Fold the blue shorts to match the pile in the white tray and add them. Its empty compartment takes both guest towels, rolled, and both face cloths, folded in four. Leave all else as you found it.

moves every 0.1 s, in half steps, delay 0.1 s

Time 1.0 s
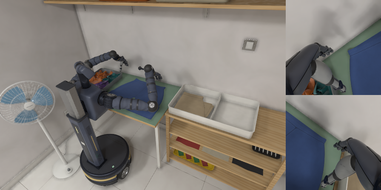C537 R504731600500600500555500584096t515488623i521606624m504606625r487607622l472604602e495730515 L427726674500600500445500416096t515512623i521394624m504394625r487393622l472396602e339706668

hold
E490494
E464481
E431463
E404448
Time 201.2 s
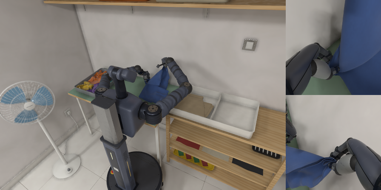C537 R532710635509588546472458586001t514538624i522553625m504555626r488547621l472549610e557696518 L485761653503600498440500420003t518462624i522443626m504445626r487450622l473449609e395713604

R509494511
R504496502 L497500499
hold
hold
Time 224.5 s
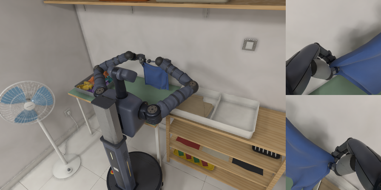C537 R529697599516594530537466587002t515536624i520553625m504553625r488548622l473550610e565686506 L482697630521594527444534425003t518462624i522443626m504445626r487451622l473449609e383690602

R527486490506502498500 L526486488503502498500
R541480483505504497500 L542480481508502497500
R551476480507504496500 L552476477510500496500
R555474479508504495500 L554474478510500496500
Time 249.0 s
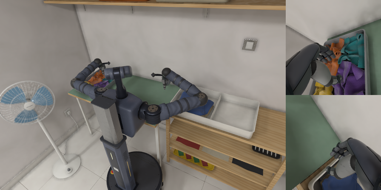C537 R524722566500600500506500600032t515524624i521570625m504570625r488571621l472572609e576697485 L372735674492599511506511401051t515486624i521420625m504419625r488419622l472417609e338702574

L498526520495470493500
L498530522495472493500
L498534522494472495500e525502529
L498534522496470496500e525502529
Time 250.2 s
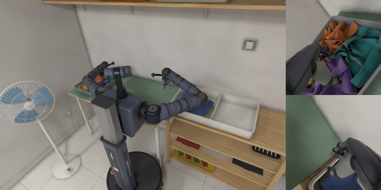C537 R524722566500600500506500600032t515524624i521570625m504570625r488571621l472572609e576696485 L369758688500600500559500419051t515486624i521420625m504419625r488419622l472417609e356707591

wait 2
Lt500501500
Lt500503501i500496501m500499500r500501500
Lt500511502i501488502m501492501r500515495l501505500
Lt500519500i502483501m501483501r501534478l504526493
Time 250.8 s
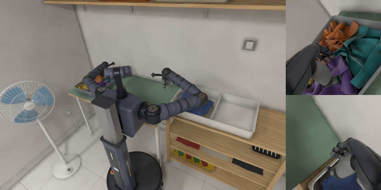C537 R524722566500600500506500600032t515524624i521570625m504570625r488571621l472572609e576696485 L369758688500600500559500419053t515487624i521419626m504419625r488419622l472417609e356707591

Lt501521498i502480498m502478500r502536458l506542474
Lt501515497m502482499r502522455l505536456
Lr501508471l502516460
Lt500503499r501502489l501502480
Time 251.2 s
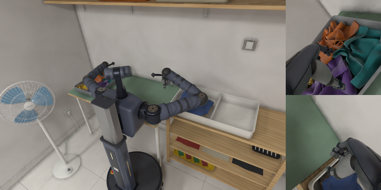C537 R524722566500600500506500600032t515524624i521570625m504570625r488571621l472572609e576696485 L369758688500600500559500419096t515509624i523396625m506397626r490459581l478459584e356707591

Lr500500497l501500495
Lr500500498l501500498
Lr500500498
Lr500500498l500500498
Lr500500498l500500498
hold
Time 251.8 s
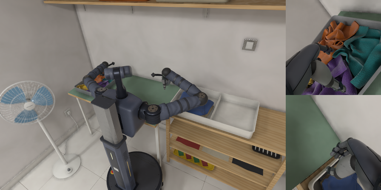C537 R524722566500600500506500600032t515524624i521570625m504570625r488571621l472572609e576696485 L369758688500600500559500419096t515512623i523394624m507393625r490460567l479461560e356707591

Lt500494502i500504501m500503500
L500500496500506498500t500484502i500513501m500511500
L501500492502514498500t500484501i500514501m500512500
L499498486502522498500i500511500m500512500
L500498484502528496500t500492499i500511500m500512500
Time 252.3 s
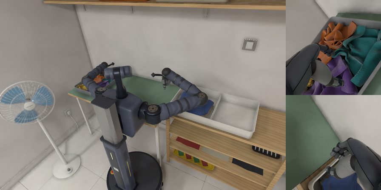C537 R524722566500600500506500600032t515524624i521570625m504570625r488571621l472572609e576696485 L369758687501600501553501416075t515497625i523408626m506404625r490460566l479461560e354707589

L500498482502530496500t500488500i500511500m500512500
L502500482504530496500t500493500i500510500m500512500
L502500484504532496500t500495500i500504500m500505500
L499500486502532496500t500497500i500503500m500505500
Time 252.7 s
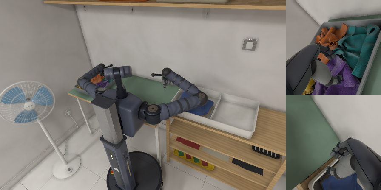C537 R524722566500600500506500600032t515524624i521570625m504570625r488571621l472572609e576696485 L370758683503600503533502406052t515487624i523421626m506419626r490460566l479461560e347706584

L499498486503532494500t500494499i500503499m500503499r500499499
L499498486503532494500t499500500i500501500m500502500
L500500484502532496500t499500500
L501500486502530496500t500501500
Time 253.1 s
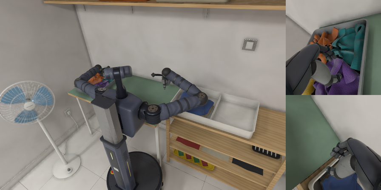C537 R524722566500600500506500600032t515524624i521570625m504570625r488571621l472572609e576696485 L370758679507600504506503400047t515484624i523422626m506422625r490459566l479461560e341705577

L499500486504530496500
L499502486506530497500
L499506488509530495500
L499508488509530495500
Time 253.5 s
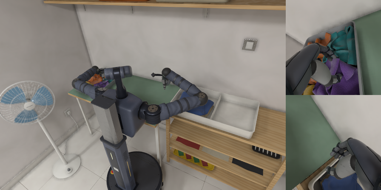C537 R524722566500600500506500600032t515524624i521570625m504570625r488571621l472572609e576696485 L370758677511599506487507401047t515484624i523422626m506422625r490459566l479461560e338704575

L497512488509530495500
L499516488511530495500
L499518488510530497500
L499518490508530497500
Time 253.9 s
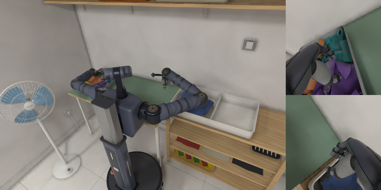C537 R524722566500600500506500600032t515524624i521570625m504570625r488571621l472572609e576696485 L370762674516598510463516408047t515484624i523422626m506422625r490459566l479461560e336703572

L501514492506526497500
L501512494506518497500
L500506496504510498500
hold
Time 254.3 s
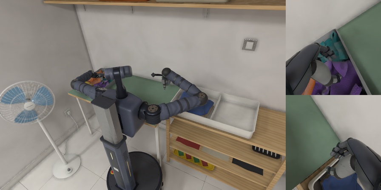C537 R524722566500600500506500600032t515524624i521570625m504570625r488571621l472572609e576696485 L370764673520597512451520415047t515484624i523422626m506422625r490459566l479461560e336704572

hold
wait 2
L500506500
L500510500
L500516498
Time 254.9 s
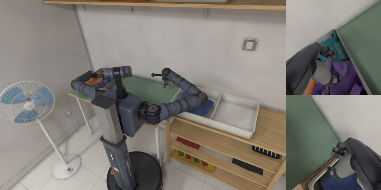C537 R524722566500600500506500600032t515524624i521570625m504570625r488571621l472572609e576696485 L370765673520597512450520416047t515484624i523422626m506422625r490459566l479461560e336704572

L500520498
L500522498
L502520500
L502522500
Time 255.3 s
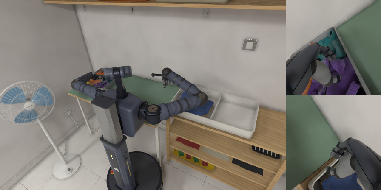C537 R524722566500600500506500600032t515524624i521570625m504570625r488571621l472572609e576696485 L370769673520597512451520416047t515484624i523422626m506422625r490459566l479461560e337705573

L500520498
L500516498
L500510498
L500506500
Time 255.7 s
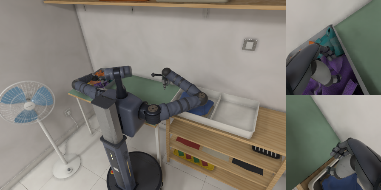C537 R524722566500600500506500600032t515524624i521570625m504570625r488571621l472572609e576696485 L370774673520597512451520416047t515484624i523422626m506422625r490459566l479461560e338706574

hold
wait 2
L502500500t500492501i500509500m500509500
L502500502t500488501i500512500m500512500
L504500504t500489500i500513500m500513500
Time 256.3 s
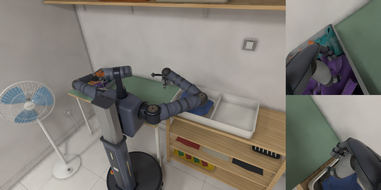C537 R524722566500600500506500600032t515524624i521570625m504570625r488571621l472572609e576696485 L370774673520597512450520416039t515480625i523427626m506426626r490459566l479461560e338706574

Lt500495500i500506500m500506500
L502500502t500495500i500505500m500505500
L502500502t500495499i500504499m500504499
L504500504t502480494i499512497m499511496r500500498l500499498
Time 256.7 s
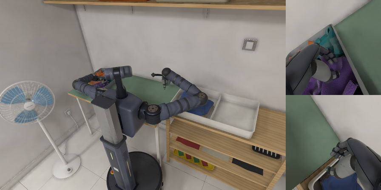C537 R524722566500600500506500600032t515524624i521570625m504570625r488571621l472572609e576696485 L371774674520597512451520416021t515472625i523436626m506436626r490459566l479461560e338707575

Lt503471488i498516494m499515493r500500497l501500497
L502500504t502482493i499510497m499509496l501500497
Lt499513504i501492502m501492503r500500502l500500502
L502500502t499515505r500500502l500500502
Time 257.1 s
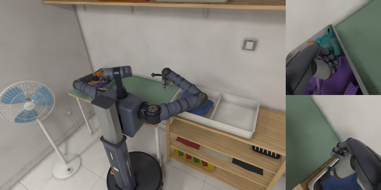C537 R524722566500600500506500600032t515524624i521570625m504570625r488571621l472572609e576696485 L371774675520597512451520416000t516454619i523446623m505448621r490460563l479461557e339707575

L502500502r500500502
Lr500500501l500500501
hold
hold
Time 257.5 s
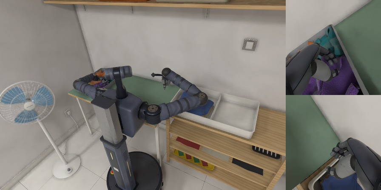C537 R524722566500600500506500600032t515524624i521570625m504570625r488571621l472572609e576696485 L372774675520597512450520416015t515468624i524438625m507438625r490460566l479461560e339707576

Lt500506500i500494500m500494500
L502498502502500498500t500514500i500486500m500485500
L502498504506500497500t500517500i500483500m500483500
L502498504506498497500
L502496502506498497500
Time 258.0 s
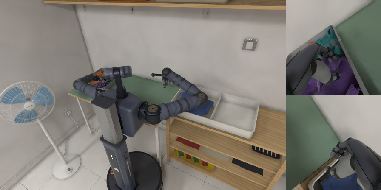C537 R524722566500600500506500600032t515524624i521570625m504570625r488571621l472572609e576696485 L372774675521597514451523416039t515480624i524426625m507425625r490460566l479461560e339707576

L502496502506500497500
L502498504506500497500t500501500
L501498506506498497500
L504498504506498497500
